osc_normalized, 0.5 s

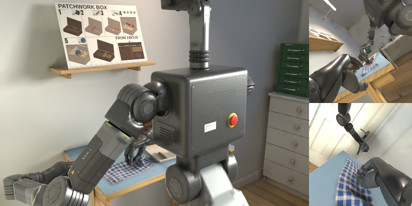R 346 67 30, 0 47 -88, 0 88 47, 0, tips 15 41 124, 24 50 125, 6 50 125, -10 41 60, -21 40 55. L 331 318 41, 2 -76 -65, -2 65 -76, 50, tips 15 -14 124, 24 -79 125, 6 -79 125, -10 -40 66, -22 -39 59. Base. Camera -631 630 604, 79 -56 -26, -59 -81 -2

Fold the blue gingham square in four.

[0.001, -0.008, -0.074, 0.000, 0.000, 0.000, 1.00, 0.000, 0.000, 0.000, 0.000, 0.000, 0.000, 0.000, 0.000, 0.000, 0.000, 0.000, 0.000, 0.000, 0.000, 0.000, 0.000, 0.000, 0.000, 0.000, 0.000, 0.000, -0.05, 0.000, 0.000, 0.000, 0.000, 0.000, 0.000, 0.000, 0.000, 0.000, 0.000, 0.000, 0.000, 0.000, 0.000, 0.000, 0.000, 0.000, 0.000]
